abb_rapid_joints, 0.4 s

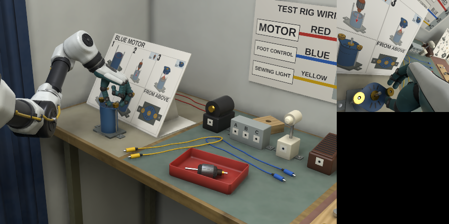R joints 56 -1 60 -37 -101 64, 625 -326 978, 0 0 -100, 26 -97 0, 25, tips 13 26 124, 24 66 125, 6 66 125, -10 41 60, -22 40 54. Torso joints 329. Base. Camera -664 -590 1477, 92 7 -38, 8 -100 2
MoveAbsJ [56.5,-0.5,60.1,-36.8,-100.6,64.3], vmax, fine, tool0;
g_MoveTo 24.5;
Set_thumb [13.4,26.1,124.0];
Set_index [24.5,65.7,125.4];
Set_middle [6.1,65.6,124.8];
Set_ring [-10.3,40.6,59.6];
Set_little [-21.7,39.8,54.2];
Set_torso [329.0];
Set_base [0.0,0.0,0.0];

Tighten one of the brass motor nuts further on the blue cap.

MoveAbsJ [51.5,1.4,71.5,-28.9,-96.2,45.8], vmax, fine, tool0;
g_MoveTo 23.1;
Set_thumb [15.0,28.1,123.9];
Set_index [23.4,66.2,125.4];
Set_middle [6.0,66.1,124.8];
Set_ring [-10.3,41.1,63.3];
Set_little [-21.7,39.7,57.0];
Set_base [0.1,-0.2,0.0];
